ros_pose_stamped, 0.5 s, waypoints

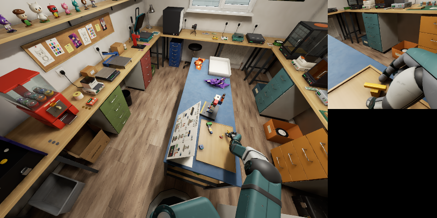R 597 528 821, 3 74 -68, 100 -5 0, 22, tips 16 21 124, 16 74 125, 6 44 73. Base. Head 77 52. Camera -44 246 1688, 14 60 -79, 98 -22 0
pose: {position: {x: 0.5970, y: 0.5277, z: 0.8208}, orientation: {x: -0.663, y: -0.631, z: -0.291, w: 0.278}}
gripper: {position: 0.0222}
thumb: {thumb_x: 0.0160, thumb_y: 0.0215, thumb_z: 0.1241}
index: {index_x: 0.0157, index_y: 0.0737, index_z: 0.1254}
middle: {middle_x: 0.0062, middle_y: 0.0437, middle_z: 0.0726}
base: {forward: 0.0000, left: 0.0000, turn_left: 0.000}
head: {pan: 1.349, tilt: 0.905}

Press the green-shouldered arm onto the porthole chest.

pose: {position: {x: 0.5604, y: 0.5343, z: 0.8720}, orientation: {x: -0.617, y: -0.714, z: -0.245, w: 0.221}}
gripper: {position: 0.0211}
thumb: {thumb_x: 0.0150, thumb_y: 0.0230, thumb_z: 0.1238}
index: {index_x: 0.0155, index_y: 0.0733, index_z: 0.1254}
middle: {middle_x: 0.0062, middle_y: 0.0437, middle_z: 0.0724}
head: {pan: 1.349, tilt: 0.906}
